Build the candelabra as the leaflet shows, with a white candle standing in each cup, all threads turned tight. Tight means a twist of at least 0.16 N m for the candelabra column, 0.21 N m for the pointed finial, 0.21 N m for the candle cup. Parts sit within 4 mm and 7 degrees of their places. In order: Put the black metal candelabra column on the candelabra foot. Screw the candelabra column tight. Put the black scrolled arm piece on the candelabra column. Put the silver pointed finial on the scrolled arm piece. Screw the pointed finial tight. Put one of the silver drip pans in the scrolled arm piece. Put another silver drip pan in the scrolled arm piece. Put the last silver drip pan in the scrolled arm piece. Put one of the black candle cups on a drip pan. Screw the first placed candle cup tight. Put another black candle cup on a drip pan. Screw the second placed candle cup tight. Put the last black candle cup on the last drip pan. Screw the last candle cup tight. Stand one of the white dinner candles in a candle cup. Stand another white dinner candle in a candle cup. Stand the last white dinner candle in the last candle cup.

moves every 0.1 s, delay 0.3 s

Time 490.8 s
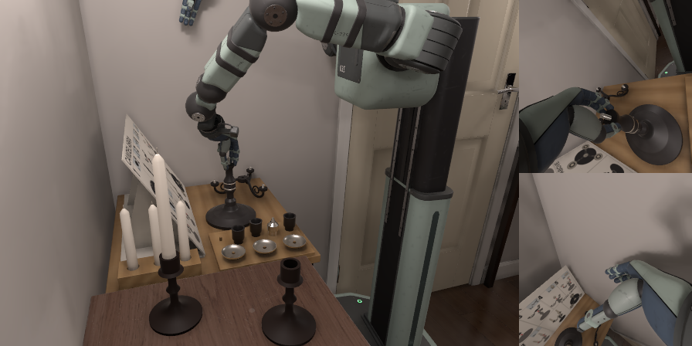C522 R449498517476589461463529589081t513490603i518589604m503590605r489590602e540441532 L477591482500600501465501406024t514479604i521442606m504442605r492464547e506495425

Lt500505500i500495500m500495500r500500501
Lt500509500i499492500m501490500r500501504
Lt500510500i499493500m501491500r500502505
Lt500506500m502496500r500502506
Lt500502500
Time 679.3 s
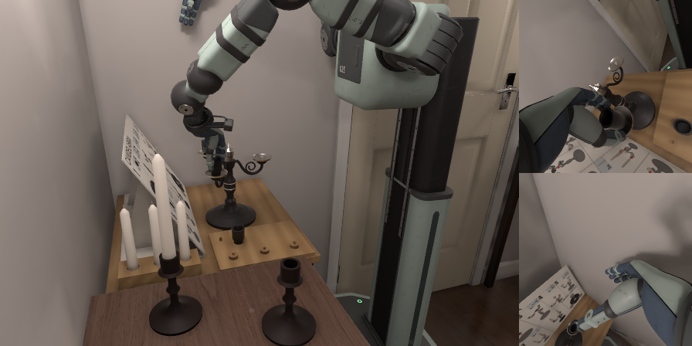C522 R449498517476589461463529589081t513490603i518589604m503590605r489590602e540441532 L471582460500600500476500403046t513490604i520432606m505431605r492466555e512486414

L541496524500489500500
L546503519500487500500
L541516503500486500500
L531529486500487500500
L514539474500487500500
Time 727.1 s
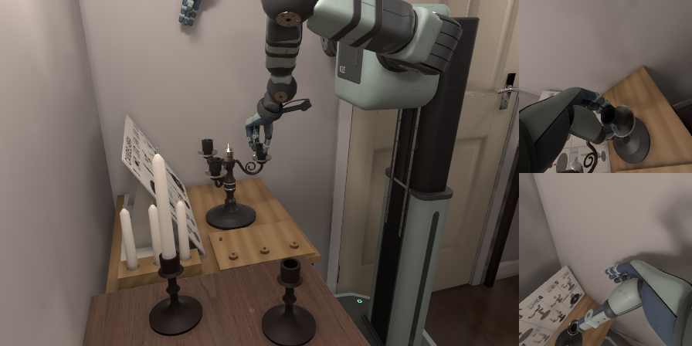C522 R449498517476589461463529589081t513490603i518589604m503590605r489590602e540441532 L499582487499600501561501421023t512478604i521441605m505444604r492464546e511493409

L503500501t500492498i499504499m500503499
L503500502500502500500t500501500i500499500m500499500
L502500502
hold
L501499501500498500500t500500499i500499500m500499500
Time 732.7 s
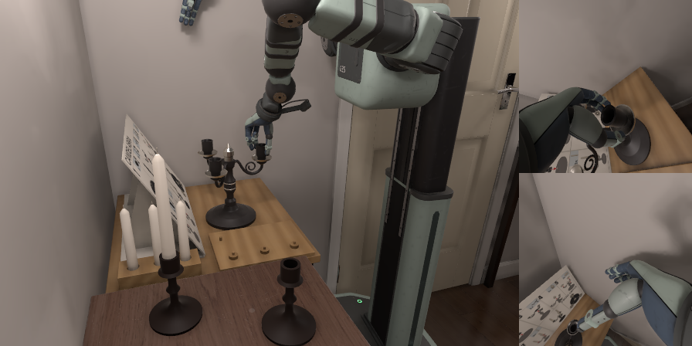C522 R449498517476589461463529589081t513490603i518589604m503590605r489590602e540441532 L498582487499600501558501419046t513490604i520431605m505432605r492466555e511493407

L494480484504489500500t500493500i500503500m500502500
L490486475506485500500t501482498i499509499m500508499r500500498
L487492470508483499500t500499500i500501500m500500501r500500501
L486496469508483499500m500500501r500500501e519512464
L486497469508482499500
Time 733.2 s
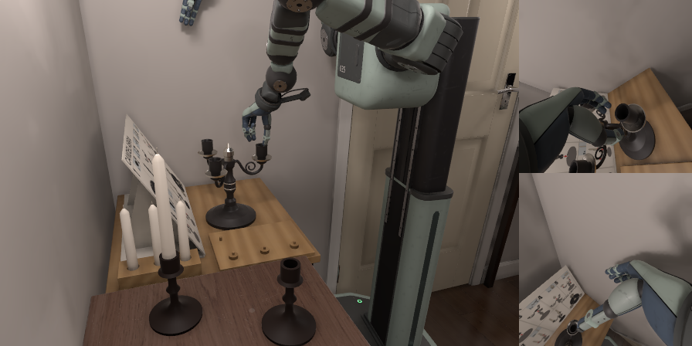C522 R449498517476589461463529589081t513490603i518589604m503590605r489590602e540441532 L495573481499600506569505427034t513482604i520436605m505435605r492466555e517487400

L487498469508482500500
L487499470508482500500
L487500470507482499500
L486500469507483499500
L486501469508483499500
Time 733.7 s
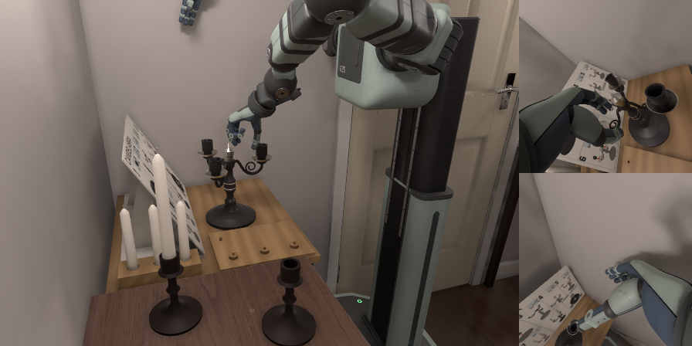C522 R449498517476589461463529589081t513490603i518589604m503590605r489590602e540441532 L487572465496598520588513454038t513486604i520435605m505435606r492466556e527493383

L486501470508482500500
L487502470507482500500
L487502471507482499500
L487503470508482499500
L487504471508483499500
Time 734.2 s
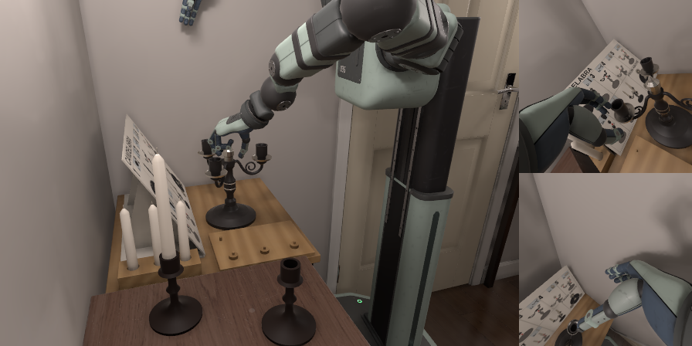C522 R449498516476589461463529589081t513490603i518589604m503590605r489590602e540441532 L479572449490594531598515487038t513486604i520435605m505435606r492466556e537498374

L487505471508483500500e513512491
L486505471508482500500e510512493
L487506470507482499500e507511495
L487507471507482499500e504508497
L488510473508482499500
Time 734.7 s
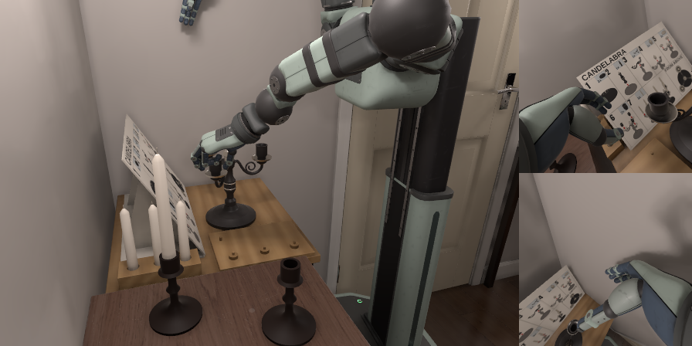C522 R449498516476589461463529589081t513490603i518589604m503590605r489590602e540441532 L471575433480589540597513521038t513486604i520435605m505435606r492466556e545504368

L488512474508482500500
L490515476507483500500
L491518479507483499500
L493517485506486499500
L496514491504490500500
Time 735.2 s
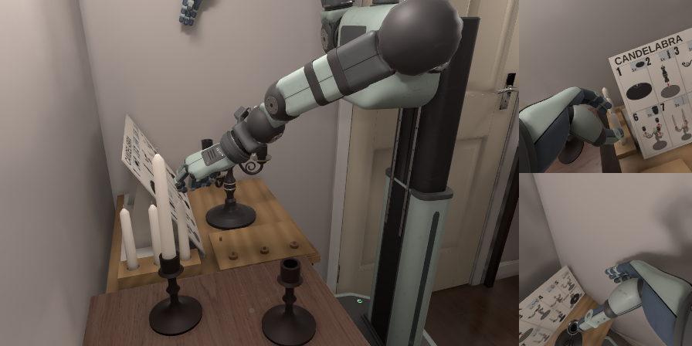C522 R449498516476589461463529589081t513490603i518589604m503590605r489590602e540441532 L464580419468584544586506551038t513486604i520435605m505435606r492466556e547508367

L499508496502494500500
L501503500501497500500
L501500501
hold
hold
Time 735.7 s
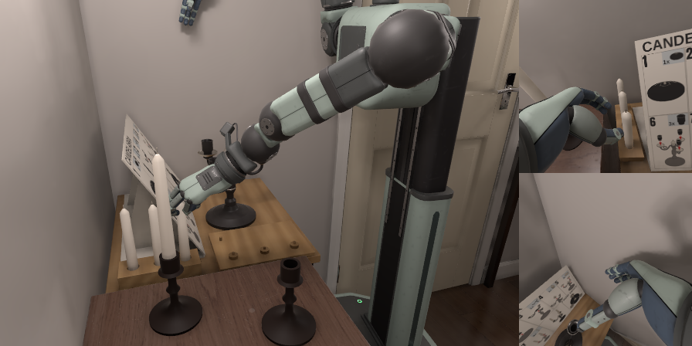C522 R449498516476589461463529589081t513490603i518589604m503590605r489590602e540441532 L461587414461581544576501565038t513486604i520435605m505435606r492466556e544511368

hold
L500500502
L499501503
L499502504
L499503504
L498503504
L498503503
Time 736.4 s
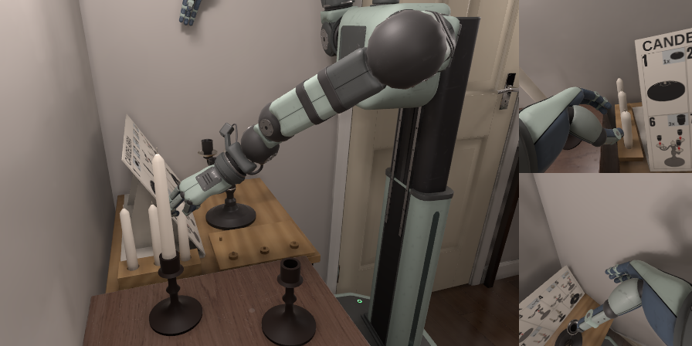C522 R449498516476589461463529589081t513490603i518589604m503590605r489590602e540441532 L460587414461581544576501565038t513486604i520435605m505435606r492466556e543511369

L498503503
L499504504
L499503504
L499503504
L499503503
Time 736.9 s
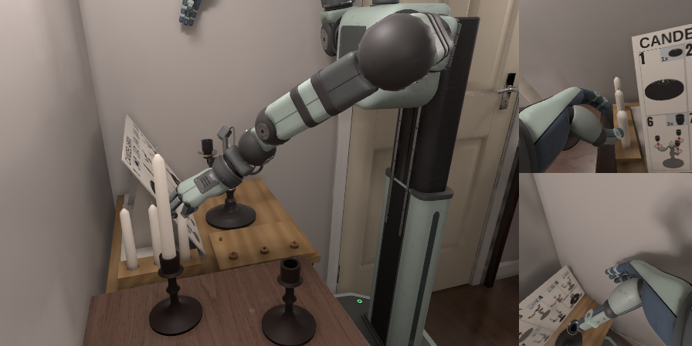C522 R449498516476589461463529589081t513490603i518589604m503590605r489590602e540441532 L459589416461581544576501565038t513486604i520435605m505435606r492466556e541512370

L499504503
L499503503
L499503504
L499503504
L498504503i500501500m500501500
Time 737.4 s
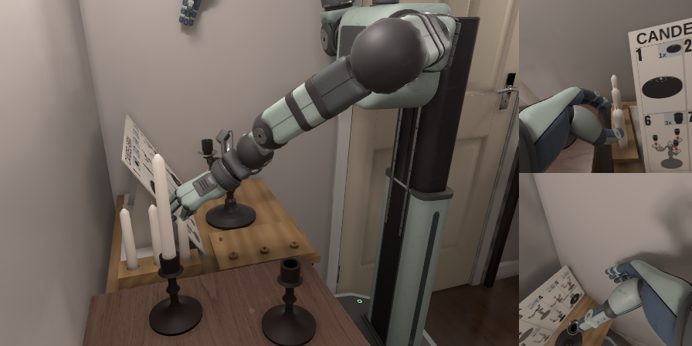C522 R449498516476589461463529589081t513490603i518589604m503590605r489590602e540441532 L458592417461581544576501565038t513486604i520435605m505435606r492466556e539513371

L498504503t500496501i500504500m500505500
L499503503t500495501i500505500m500506500
L499503504t500495500i500505500m500506500
L499503503t500494500i500506500m500506500
L500503503t500494500i500506500m500506500
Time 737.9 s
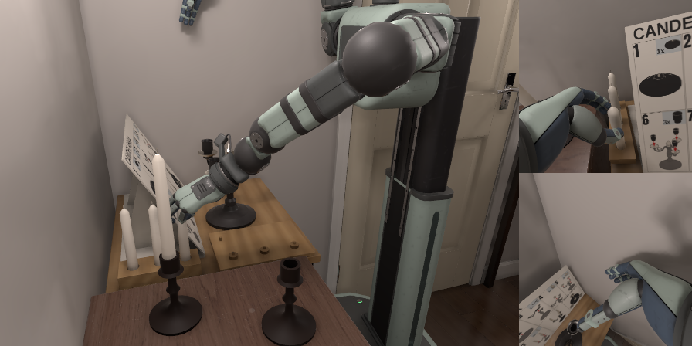C522 R449498516476589461463529589081t513490603i518589604m503590605r489590602e540441532 L457594419461581544576501565034t513484605i520438605m505438606r492466556e537515373

Lt500495500i500506500m500506500
Lt500495500i500506500m500506500
Lt500494500i500506500m500506500
Lt500499499i500506499m500501499
Lt500496499i500502500m500503499
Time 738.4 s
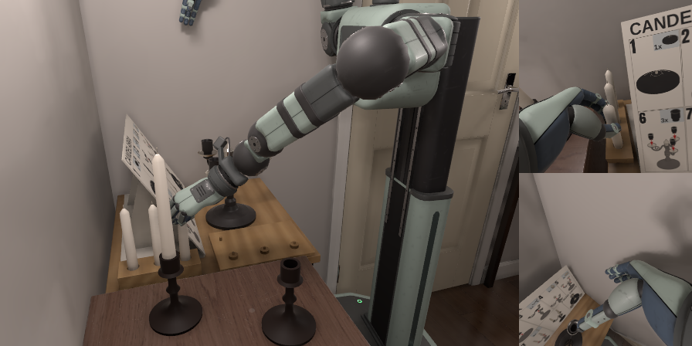C522 R449498516476589461463529589081t513490603i518589604m503590605r489590602e540441532 L456596420461581544576501565017t513476605i520446606m505447606r492466556e535515373

Lt500489497i499503499m500506498r500500499
Lt501482495i499506498m500508497r500500497
Lt502479493i498508497m499510495
hold
Li498509496m499511495r500500498
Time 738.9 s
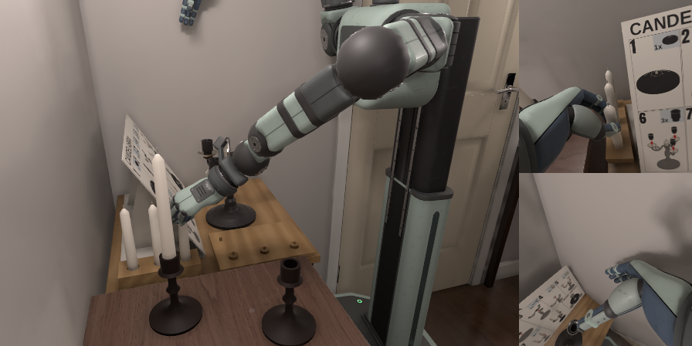C522 R449498516476589461463529589081t513490603i518589604m503590605r489590602e540441532 L456596420461581544576501565014t513476605i520450606m505449606r492466556e535515373

L500493501i499509497m500510496r500500498
L500484500r500500498
L501477500500501500500
L502474501r500500498
L501471508500501500500e502489498
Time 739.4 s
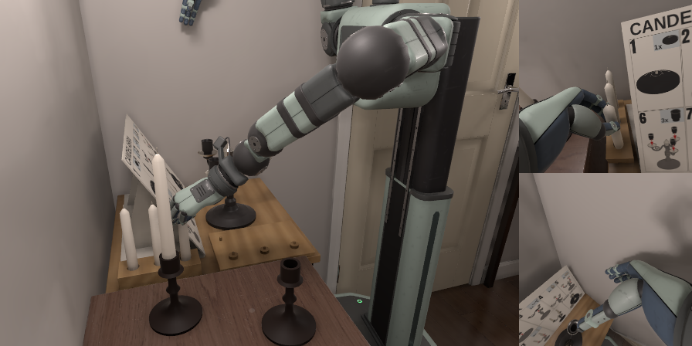C522 R449498516476589461463529589081t513490603i518589604m503590605r489590602e540441532 L456594420461581544576501565012t513474605i520450605m505450606r492466551e536514373

L501468517500503500500
L501464526499505499500r500499498
L502460533499506499500
L502458537499506500500
L502458540499506500500
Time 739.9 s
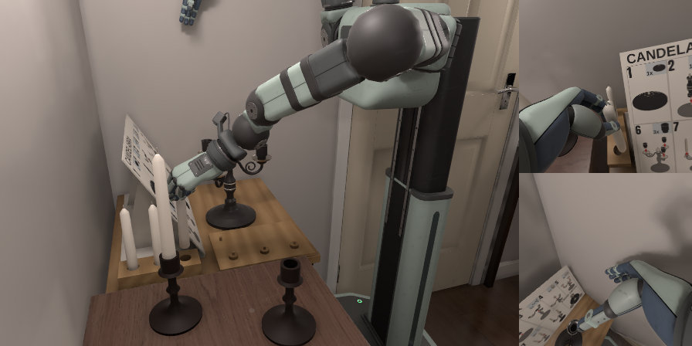C522 R449498516476589461463529589081t513490603i518589604m503590605r489590602e540441532 L457580423463581546578501562011t513474605i521450606m505450606r492466549e537506373

L502460542499506499500r500499499
L503463544499506499500e480475526
L503466546499506499500
L502469548499506500500
L502472549499506500500
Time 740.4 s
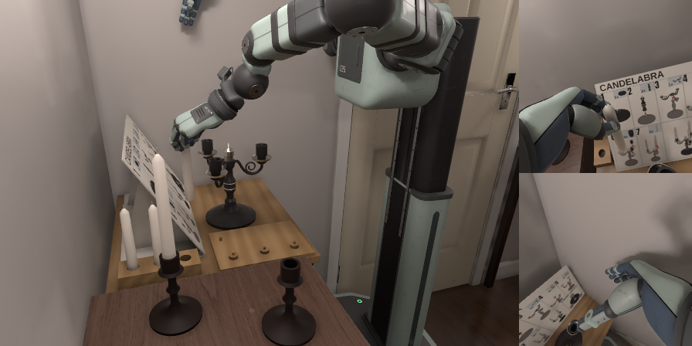C522 R449498517476589461463529589081t513490603i518589604m503590605r489590602e540441532 L458559443469582548585501553011t513474605i521450606m505450606r492465547e528492383

L503475551499506500500
L503480553499506499500e482486540
L503485554499506499500
L503491554500506500500
L503496552500505500500
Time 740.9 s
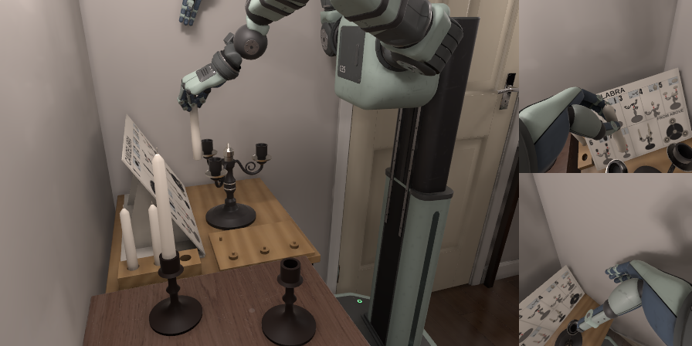C522 R449498517476589461463529589081t513490603i518589604m503590605r489590602e540441532 L459545469475583550590501543011t513474605i521450606m505450606r492464547e519480402

L503500544500504500500
L502502533500504500500
L502502519
hold
hold
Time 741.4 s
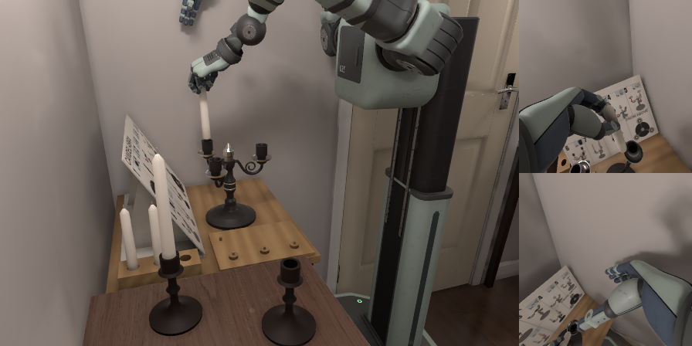C522 R449498517476589461463529589081t513490603i518589604m503590605r489590602e540441532 L461542495480584551594501535011t513474605i521450606m505450606r492464547e513478422

hold
hold
hold
L501500500
L498502499
